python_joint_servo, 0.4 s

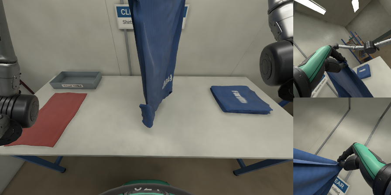R joints 95 20 -29 47 77 -43 -26, 731 -157 1509, 72 46 -52, 43 28 86, 0, tips 12 36 125, 23 44 124, 7 51 127, -10 43 56, -22 42 51. L joints 68 30 -15 108 104 -72 -13, 397 37 1425, 15 -71 -68, -9 68 -73, 0, tips 14 -40 124, 24 -49 125, 7 -49 126, -10 -43 56, -22 -42 51. Torso joints 349. Base. Head 0 43. Camera 99 0 1409, 71 0 -71, 0 -100 0
right.servo_j([1.664, 0.346, -0.506, 0.824, 1.340, -0.752, -0.460])
right.gripper.move(0.000)
right.move_thumb(0.012, 0.036, 0.125)
right.move_index(0.023, 0.044, 0.124)
right.move_middle(0.007, 0.051, 0.127)
right.move_ring(-0.010, 0.043, 0.056)
right.move_little(-0.022, 0.042, 0.051)
left.servo_j([1.179, 0.517, -0.261, 1.889, 1.809, -1.261, -0.219])
left.gripper.move(0.000)
left.move_thumb(0.014, -0.040, 0.124)
left.move_index(0.024, -0.049, 0.125)
left.move_middle(0.007, -0.049, 0.126)
left.move_ring(-0.010, -0.043, 0.056)
left.move_little(-0.022, -0.042, 0.051)
torso.move(0.349)
base.move(0.000, 0.000, 0.000)
head.move(-0.001, 0.750)

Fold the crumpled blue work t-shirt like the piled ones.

right.servo_j([1.719, 0.288, -0.507, 0.728, 1.323, -0.702, -0.488])
right.move_thumb(0.022, 0.083, 0.098)
right.move_index(0.016, 0.026, 0.113)
right.move_middle(0.003, 0.026, 0.111)
right.move_little(-0.021, 0.041, 0.051)
left.servo_j([1.292, 0.498, -0.213, 1.768, 1.856, -1.285, -0.204])
left.move_thumb(0.021, -0.083, 0.098)
left.move_index(0.016, -0.027, 0.113)
left.move_middle(0.003, -0.026, 0.111)
left.move_little(-0.021, -0.041, 0.051)
head.move(-0.003, 0.749)
